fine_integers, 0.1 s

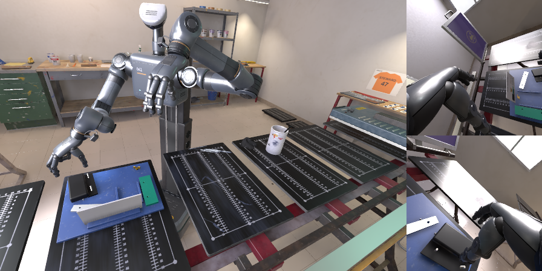R 596 -42 117, 0 0 -100, 87 -49 0, 79, tips 17 -1 124, 28 95 125, 6 94 125, -13 40 67. L 479 328 443, 0 0 -100, -100 0 0, 96, tips 17 13 122, 29 -106 123, 6 -107 125, -18 -107 121. Base. Camera 919 651 648, -80 -33 -50, -42 90 8
59646,-4158,11727,27098,15817,0,7921,1710,-137,12402,2794,9450,12470,560,9417,12457,-1306,3982,6719,47936,32805,44330,22210,-22213,-3,9600,1684,1262,12196,2906,-10596,12350,560,-10688,12460,-1799,-10704,12098,0,0,0

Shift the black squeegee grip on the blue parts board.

59568,-4172,8112,27100,15822,43,6373,1710,1463,12502,2694,8550,12570,560,8417,12457,-1306,3982,6519,47936,32813,44330,22212,-22214,-3,9600,1684,1262,12196,2906,-10596,12349,560,-10688,12460,-1799,-10704,12098,2,0,-1
